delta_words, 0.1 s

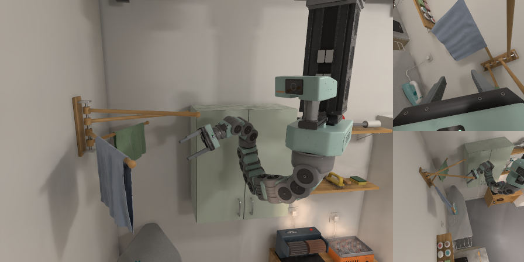R -45 315 1011, -84 33 -42, -43 -89 15, 69. Base. Camera 1916, 0 23 97, 100 0 0

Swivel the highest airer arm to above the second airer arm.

R right 2 up 62 near 22 tipaway 3 tipleft 8 close 3 B500500500
